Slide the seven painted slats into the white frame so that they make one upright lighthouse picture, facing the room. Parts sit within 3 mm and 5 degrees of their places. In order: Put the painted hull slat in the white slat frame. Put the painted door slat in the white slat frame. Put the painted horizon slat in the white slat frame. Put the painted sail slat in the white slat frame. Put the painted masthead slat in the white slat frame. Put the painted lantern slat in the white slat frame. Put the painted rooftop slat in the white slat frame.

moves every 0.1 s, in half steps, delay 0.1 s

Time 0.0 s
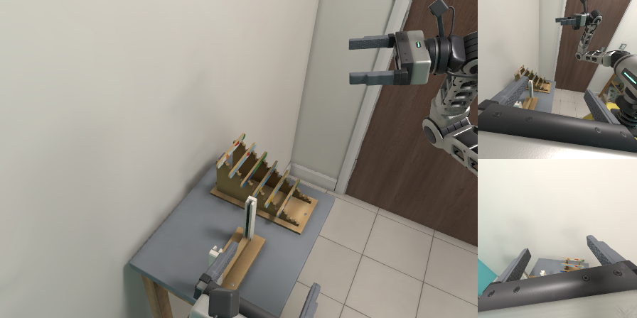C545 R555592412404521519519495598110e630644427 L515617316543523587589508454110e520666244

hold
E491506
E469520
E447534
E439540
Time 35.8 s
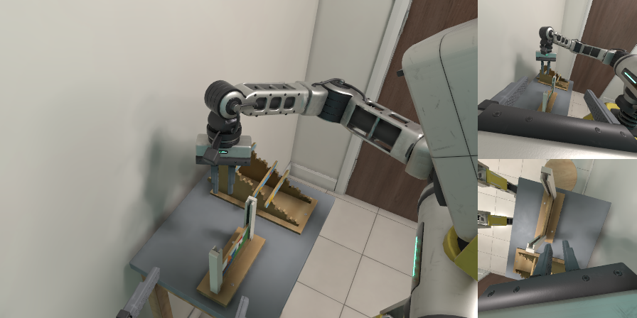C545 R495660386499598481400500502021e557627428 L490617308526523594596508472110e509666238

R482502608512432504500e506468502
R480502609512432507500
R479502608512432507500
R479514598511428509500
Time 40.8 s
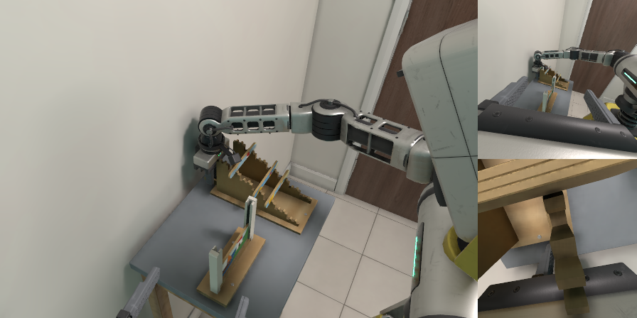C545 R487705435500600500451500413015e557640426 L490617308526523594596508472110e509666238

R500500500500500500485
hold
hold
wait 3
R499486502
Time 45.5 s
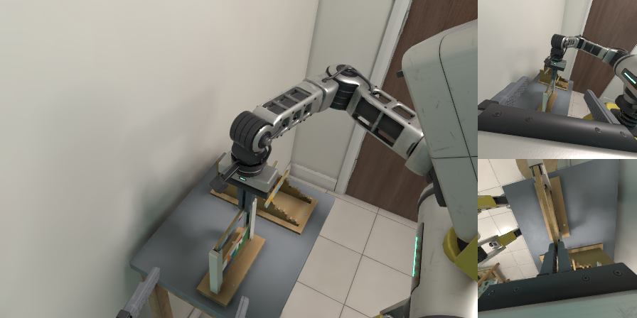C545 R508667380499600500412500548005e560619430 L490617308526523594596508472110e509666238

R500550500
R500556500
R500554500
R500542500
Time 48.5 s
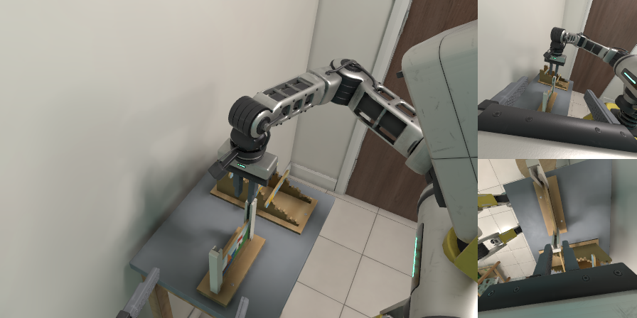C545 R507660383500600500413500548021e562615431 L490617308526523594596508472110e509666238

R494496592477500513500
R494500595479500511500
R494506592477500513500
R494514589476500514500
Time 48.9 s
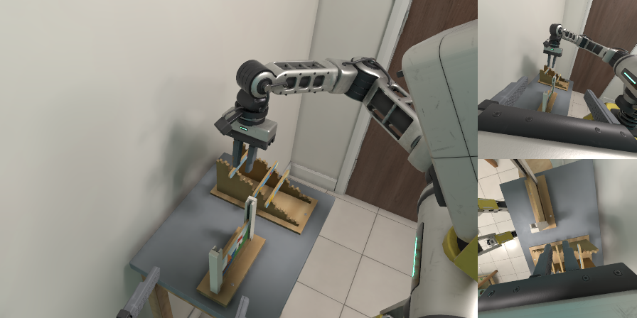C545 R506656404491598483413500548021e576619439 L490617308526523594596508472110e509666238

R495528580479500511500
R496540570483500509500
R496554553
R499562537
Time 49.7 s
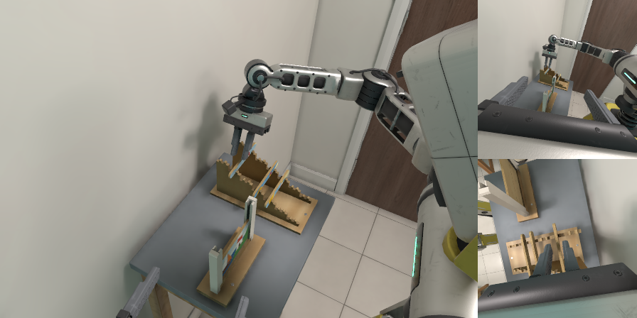C545 R505673427482593467412501548021e586630443 L490617308526523594596508472110e509666238

hold
hold
R500506500
R498512499499500502500
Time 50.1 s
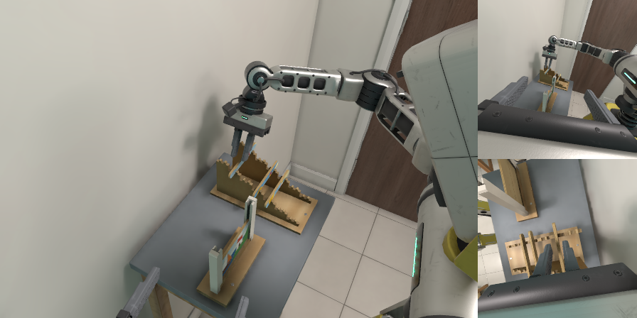C545 R505674427482593467412500548021e586630443 L490617308526523594596508472110e509666238

R498522499
R500528500499500502500
R500526500
R500516500
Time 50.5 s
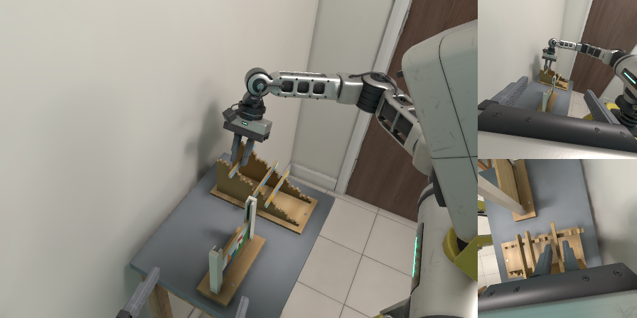C545 R505678427481592466412500548021e587631443 L490617308526523594596508472110e509666238

R500508500
hold
hold
R500500500499500502479
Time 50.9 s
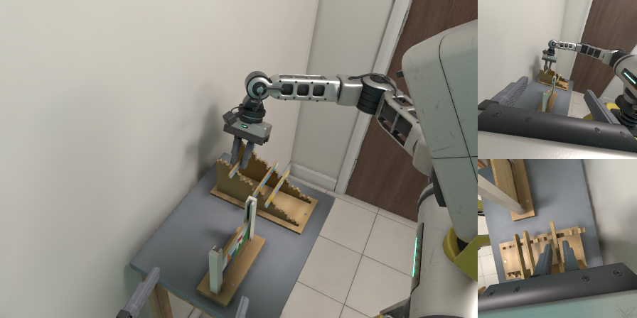C545 R505680427481592466412500548021e587632443 L490617308526523594596508472110e509666238

hold
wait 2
R500498500
R500486500
R500470497e502482501
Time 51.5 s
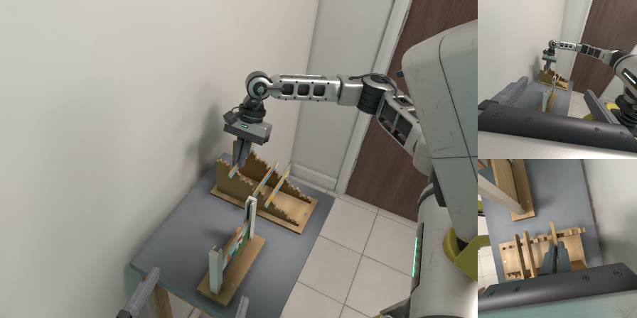C545 R505680426481592466412500548005e587632443 L490617308526523594596508472110e509666238

R500448490
R498428480
R495424458
R492430435
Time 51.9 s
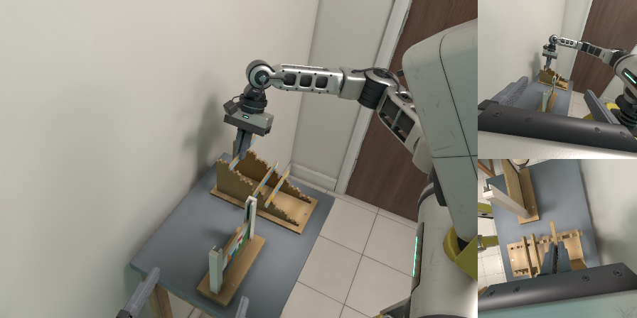C545 R504669424480592466413499549005e587628444 L490617308526523594596508472110e509666238

R491450417
R492468407
R491484401
R489494400
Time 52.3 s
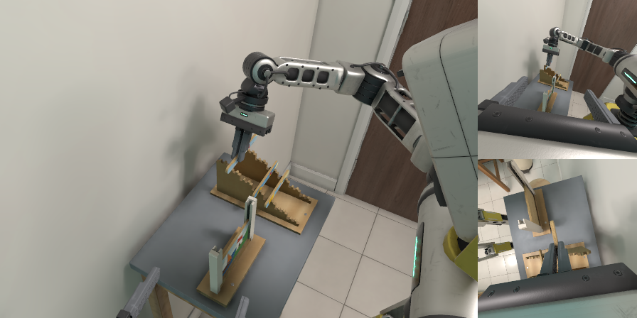C545 R503658407481592466413499548005e582624442 L490617308526523594596508472110e509666238

R489500400
R489500400e453490479
R491500401e453486476
R491502404500502500500
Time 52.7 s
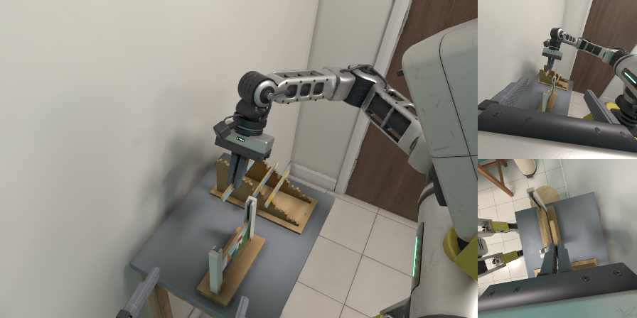C545 R501657388481592466412500548005e573623438 L490617308526523594596508472110e509665238

R493508418
R494510437
R497514459
R499516476
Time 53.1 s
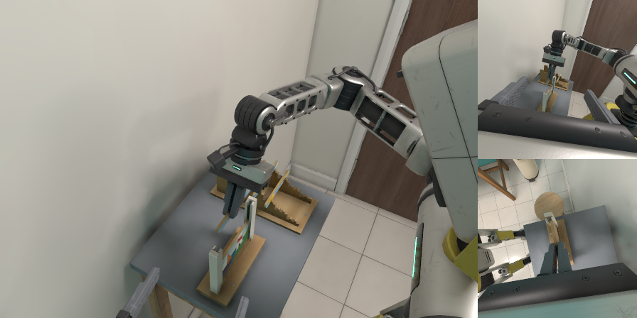C545 R499658369481592466413500549005e563622433 L490617308526523594596508472110e509666238

R499510489
hold
hold
R499508502
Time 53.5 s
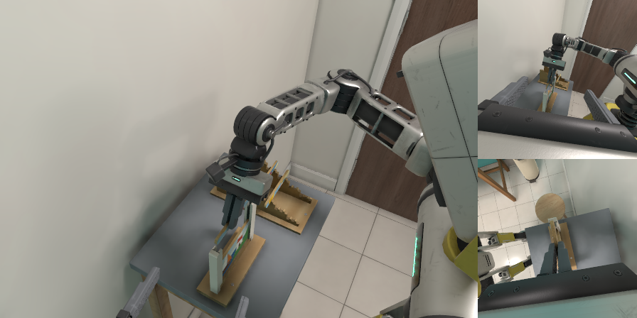C545 R499661364480592466413500549005e561622431 L490617308526523594596508472110e509666238

R499518502500498500500
R502524501
R502528501
R500530500
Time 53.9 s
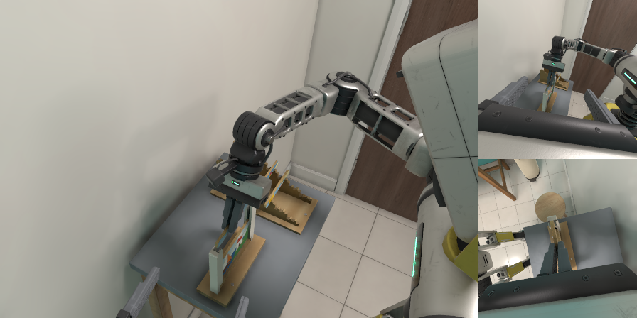C545 R499664364481592466412500548005e562624432 L490617308526523594596508472110e509666238

R500534500
R499544502
R499550502
R499546502
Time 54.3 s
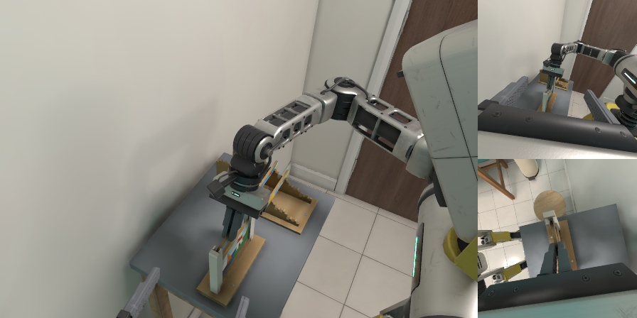C545 R499673364481592466412500548005e562628432 L490617308526523594596508472110e509666238

R499538502
R499528502
R499520502500500500500
R500510500
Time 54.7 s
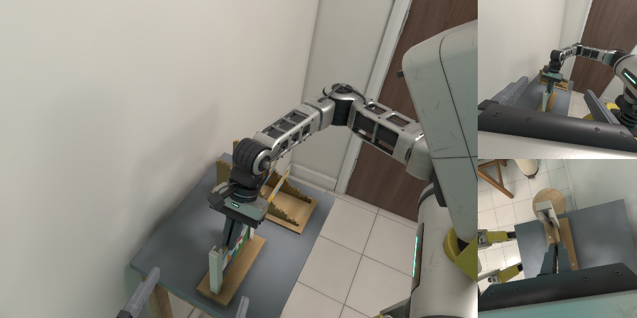C545 R499681364481592465412500548005e563632432 L490617308526523594596508472110e509666238

hold
hold
R500500500500500500516
hold
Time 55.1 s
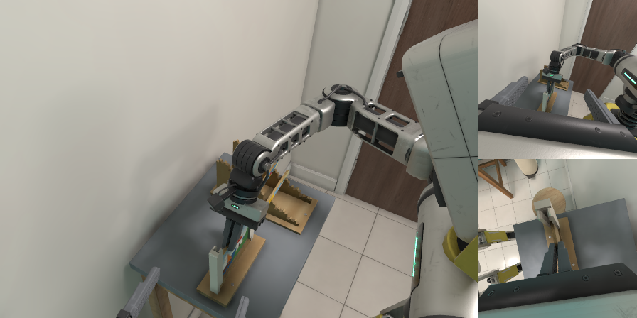C545 R499681364481592466412500548009e563633432 L490617308526523594596508472110e509666238

hold
R500500500
R500498500
R500488500
R500470500
R502446504
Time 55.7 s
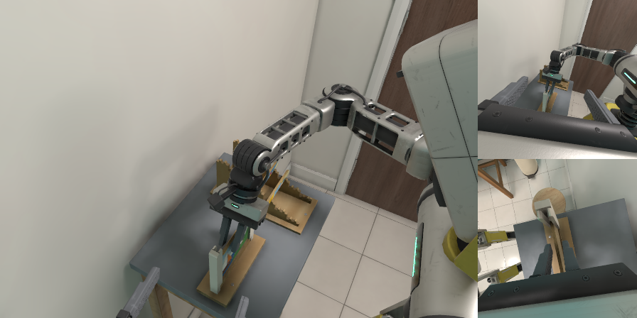C545 R499680364481592466412500548021e563632432 L490617308526523594596508472110e509666238

R506426512
R518424532498500499500
R532434553497500500500e548468530 Le500498500
R543456572496500502500
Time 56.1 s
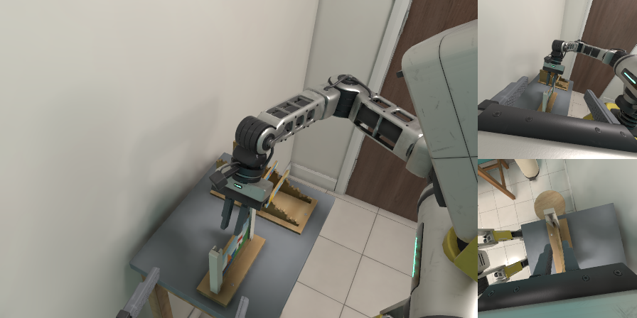C545 R500668366481592465412500548021e565626434 L490617308526523594596508472110e509666238

R549476580496500502500
R553490585496500502500
R552498586496500502500
R552508586494498501500
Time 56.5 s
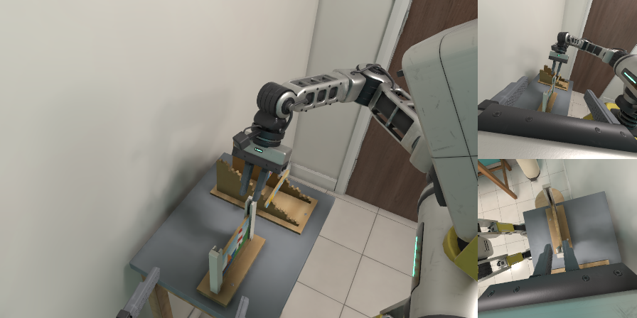C545 R510660382479591463413500549021e583625442 L490617308526523594596508472110e509666238

R551516584494498501500
R546530577495500503500
R542546569495500503500
R534560554
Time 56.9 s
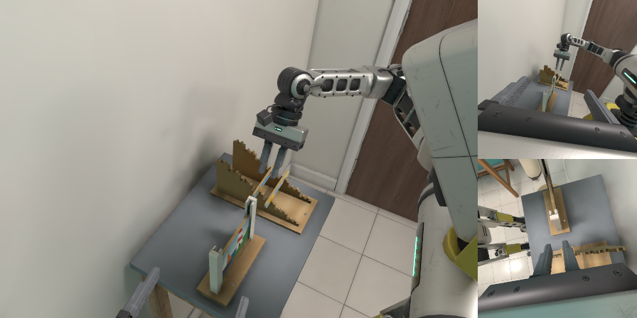C545 R522663403477588459412500548021e603627446 L490617308526523594596508472110e509666238

R523570541
R515576527
R510574516
R505558507
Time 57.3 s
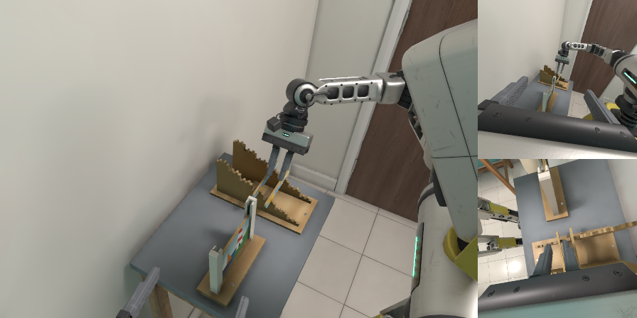C545 R527676412477587457412500548021e612630446 L490617308526523594596508472110e509666238

R500538503
R500518500
hold
hold
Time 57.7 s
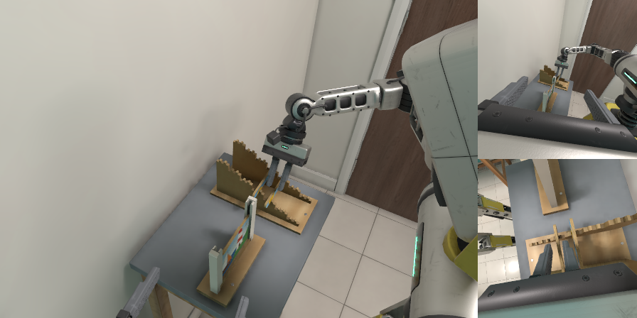C545 R528687413477587457412500548021e612632446 L490617308526523594596508472110e509666238

hold
R499504502
R499512502500502500500
R500522500
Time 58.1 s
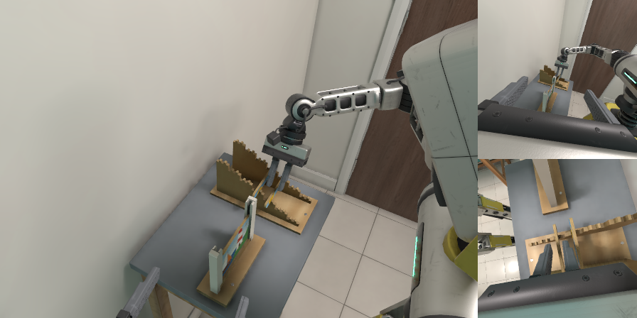C545 R528688414477588457412500548021e612632446 L490617308526523594596508472110e509666238

R498528499
R500524500
R500516500e497498500
Re502492501
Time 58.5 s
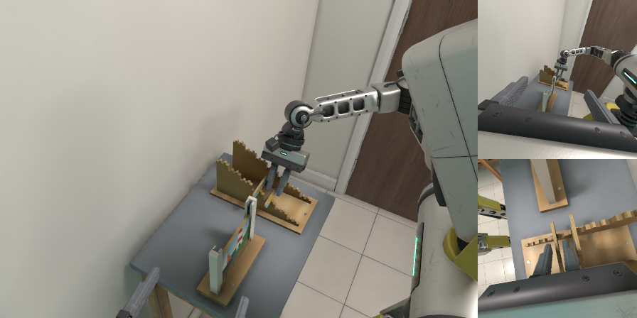C545 R528692414477587458413500549021e612633446 L490617308526523594596508472110e509666238

hold
R500500500
hold
R500500500500500500479
hold
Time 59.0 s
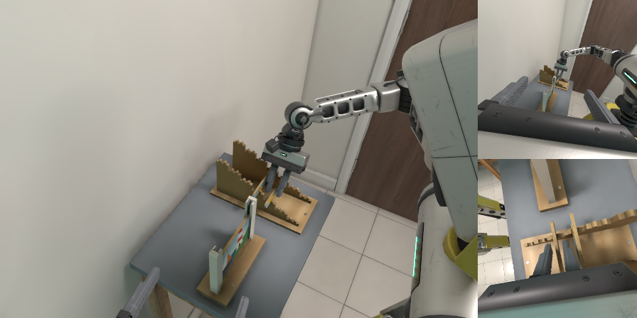C545 R528693414477587458413500549021e612632446 L490617308526523594596508472110e509666238

hold
hold
R500492500
R500478500
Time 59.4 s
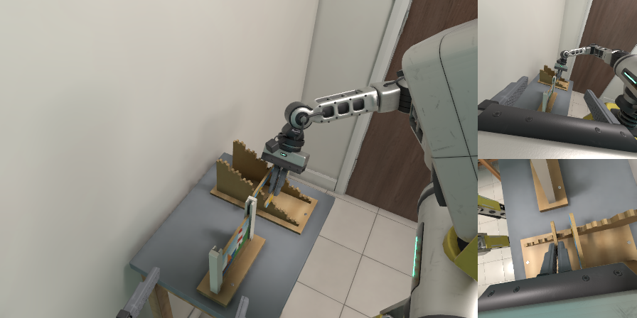C545 R528693414477587458413500549005e612632446 L490617308526523594596508472110e509666238

R498456499
R497428495
R491408485
R487402477500500500500
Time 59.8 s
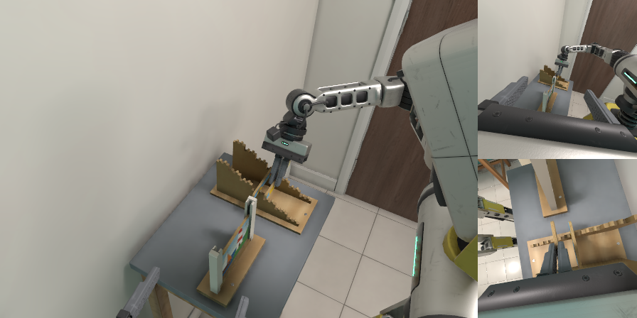C545 R528681413476587458413500549005e612630446 L490617308526523594596508472110e509666238

R477406464
R468416450
R461434433
R452456422
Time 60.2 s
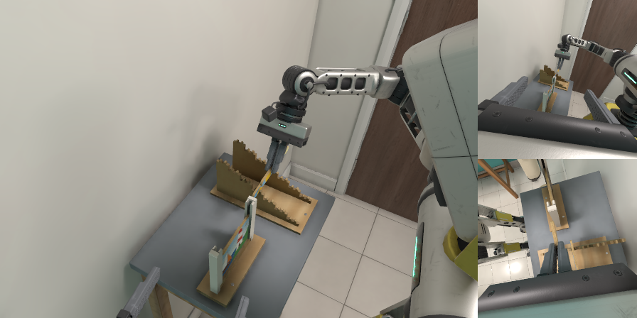C545 R522661404476588458413500549005e605627446 L490617308526523594596508472110e509666238

R447476412e416488490
R444490410e411488484
R445500408e415492476
R445502408
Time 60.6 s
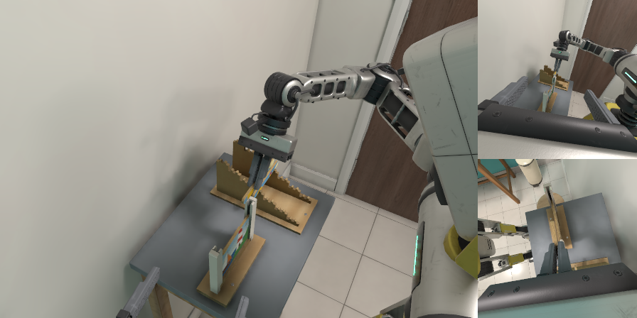C545 R512657387477588458413500549005e587625444 L490616308526523594596508472110e509665238

R450504418
R459508432
R470514451
R481518470
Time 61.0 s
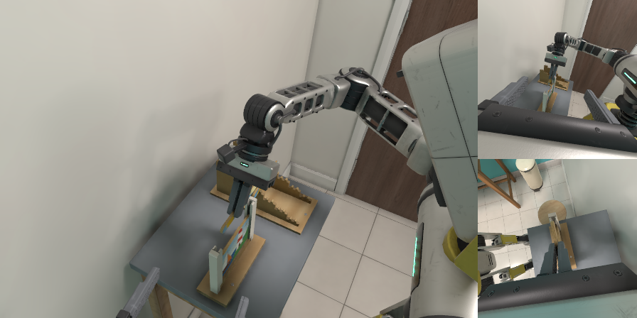C545 R501658367477588458413500549005e569624436 L490617308526523594596508472110e509666238

R490516484
hold
hold
hold
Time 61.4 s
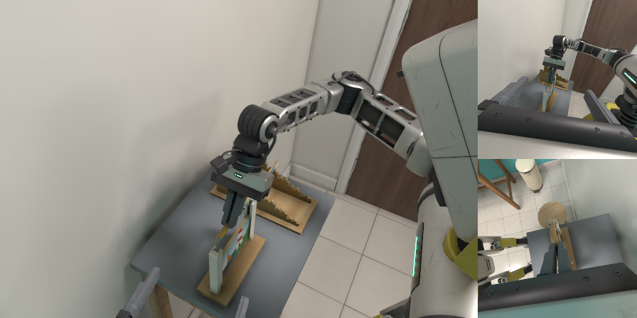C545 R499661364476587458413500549005e565625434 L490617308526523594596508472110e509666238

hold
R500508500
R501516498
R501524498
R503530500
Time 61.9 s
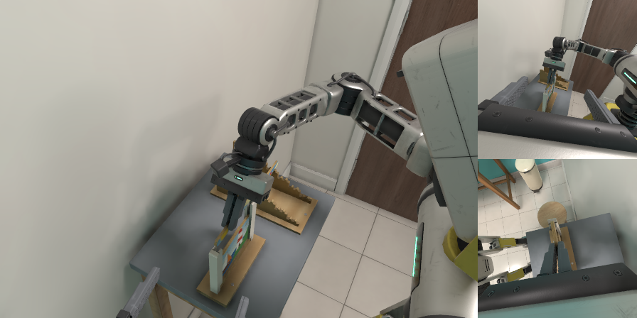C545 R499663364476587458413500549005e565626434 L490617308526523594596508472110e509666238

R503534500
R499538502
R500538500
R500536500
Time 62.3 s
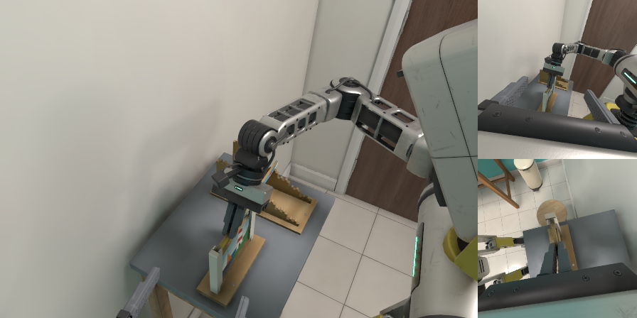C545 R499671364476587458413500549005e566630434 L490617308526523594596508472110e509666238

R500530500
R499518502
R499510502
hold
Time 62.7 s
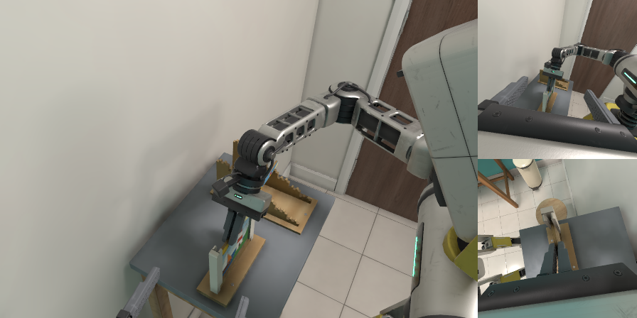C545 R499676364476587457413500549005e566633434 L490617308526523594596508472110e509666238

hold
R500500500
R500500500500500500516
hold
hold
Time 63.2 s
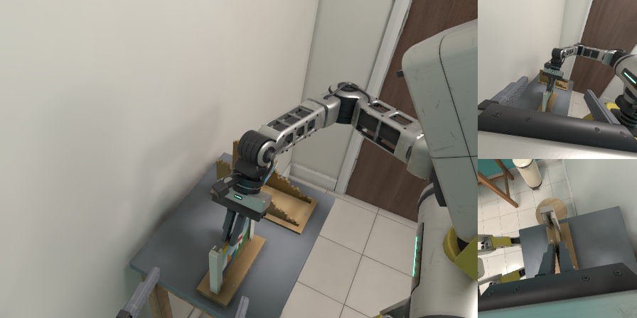C545 R499676364476587458413500549021e567633434 L490617308526523594596508472110e509666238

hold
R500498500
R500486500
R500470503
R506448515e508470506
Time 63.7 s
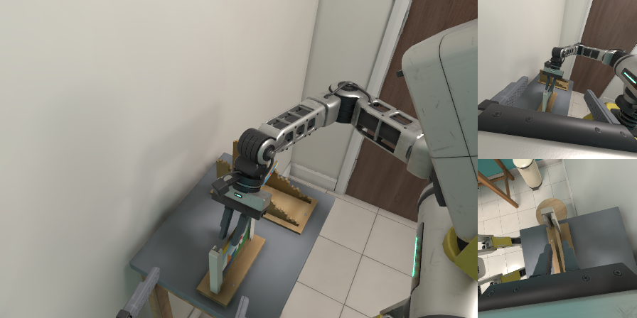C545 R499675364477587458413500549021e566632434 L490617308526523594596508472110e509666238

R512432533
R524438557498500503500
R532456579495500503500
R538474591492500504500
